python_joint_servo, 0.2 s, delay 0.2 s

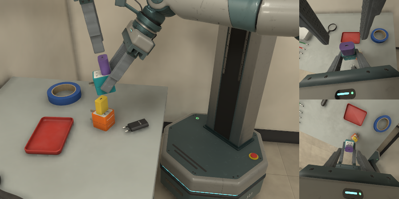R joints 101 -11 -89 36 -74 96 -103, 705 136 281, -10 12 -99, -47 -88 -6, 66. L joints 87 44 -90 114 -123 64 49, 699 148 170, 56 -23 -79, -46 -89 -7, 50. Torso joints 693. Camera 1036 767 588, -51 -65 -56, -79 61 0
right.servo_j([1.763, -0.200, -1.547, 0.622, -1.294, 1.683, -1.799])
right.gripper.move(0.066)
left.servo_j([1.515, 0.761, -1.579, 1.982, -2.154, 1.123, 0.848])
left.gripper.move(0.050)
torso.move(0.693)

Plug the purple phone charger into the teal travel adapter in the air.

right.servo_j([1.815, -0.242, -1.532, 0.504, -1.280, 1.748, -1.860])
left.servo_j([1.471, 0.853, -1.595, 2.070, -2.237, 1.102, 0.906])
left.gripper.move(0.039)
torso.move(0.692)
